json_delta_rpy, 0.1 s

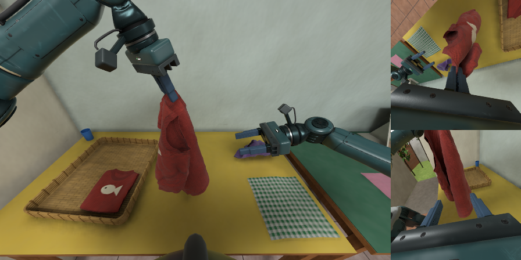R 447 -149 327, 8 95 -31, 100 -9 0, 66. L 446 62 487, 22 -31 -93, 69 72 -8, 2. Base. Head 0 35. Camera 117 0 610, 82 0 -57, 0 -100 0

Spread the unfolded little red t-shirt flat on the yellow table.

{"right": {"position": {"x": -5.5, "y": 12.4, "z": -4.9}, "rotation": {"roll": 1.5, "pitch": -0.3, "yaw": -0.5}, "grip": 0.51}, "left": {"grip": 0.00}}
